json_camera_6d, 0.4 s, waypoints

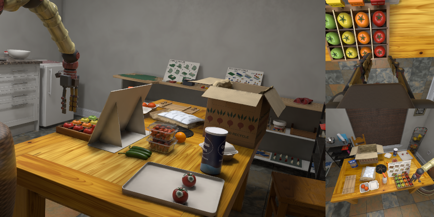R -491 1 1528, -11 97 22, -41 15 -90, 54. Base. Camera 1302, 11 -97 -22
{"arm": {"position": [-0.491, 0.001, 1.528], "rotation": [0.905, 0.186, -0.383, -0.412, 0.155, -0.898], "gripper": 0.054}, "base": [0.000, 0.000, 0.000]}

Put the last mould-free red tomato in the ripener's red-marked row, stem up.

{"arm": {"position": [-0.517, -0.076, 1.539], "rotation": [0.904, 0.185, -0.385, -0.414, 0.156, -0.897], "gripper": 0.094}, "base": [0.000, 0.000, 0.000]}
